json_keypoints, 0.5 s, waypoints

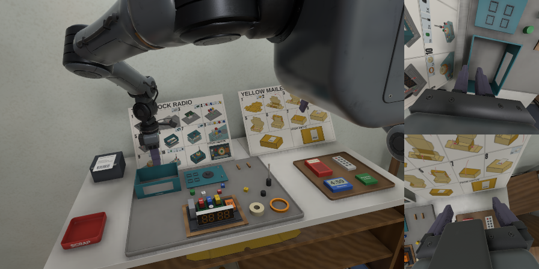R 538 -260 214, 42 0 -91, 0 -100 0, 94. L 532 396 102, -1 0 -100, -100 0 1, 20. Base. Camera -278 320 557, 90 -12 -42, -18 -98 -10
{"right": {"points": [486.8, -260.3, 322.9, 537.6, -203.1, 214.3, 537.5, -317.1, 214.1]}, "left": {"points": [532.9, 396.1, 222.0, 512.1, 395.6, 102.1, 552.0, 395.5, 101.8]}, "base": [0.0, 0.0, 0.000]}

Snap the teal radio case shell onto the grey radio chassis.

{"right": {"points": [486.0, -260.0, 322.9, 536.7, -202.7, 214.3, 536.7, -316.7, 214.0]}, "left": {"points": [540.0, 400.6, 215.9, 520.3, 400.3, 95.9, 560.1, 400.1, 96.0]}, "base": [-0.2, 0.2, 0.000]}
